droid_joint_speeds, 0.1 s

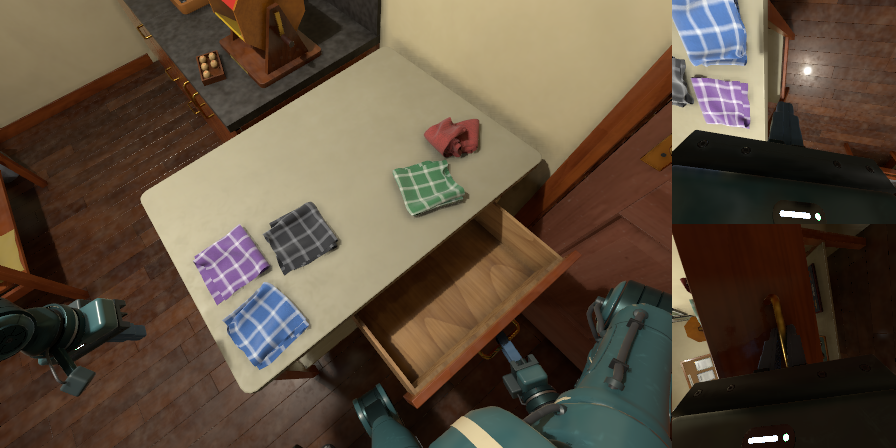R joints 9 65 -125 93 -57 -97 66, 97 -471 712, 82 -33 -47, -50 -3 -86, 10. L joints 74 36 -76 93 83 -87 50, 490 124 956, 0 -17 -99, 10 98 -17, 0. Torso joints 431. Base. Camera 209 -175 1505, 41 -17 -90, -56 -83 -9

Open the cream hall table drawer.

[-0.06, -0.01, 0.00, -0.05, -0.01, -0.03, 0.06, 1.00, 0.00, 0.00, 0.00, 0.00, 0.00, 0.00, 0.00, 1.00, 0.000, 0.000, 0.000, 0.00]
